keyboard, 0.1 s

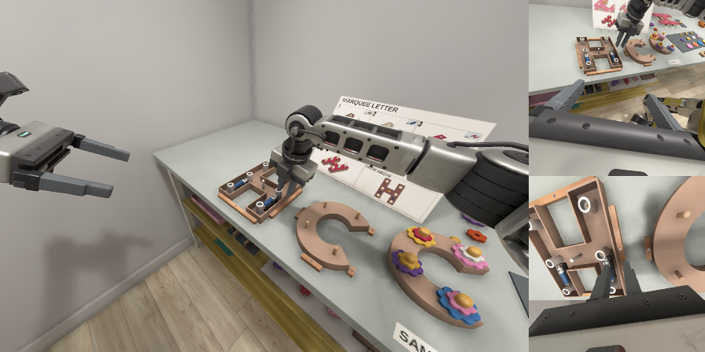R 61 326 394, -10 98 17, 73 19 -66, 22. L -274 177 267, 78 56 29, 35 0 -94, 110. Base. Head 9 35. Camera 399, 0 58 82, 100 0 0

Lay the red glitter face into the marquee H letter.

R> d23 r5 s4 i1 l1
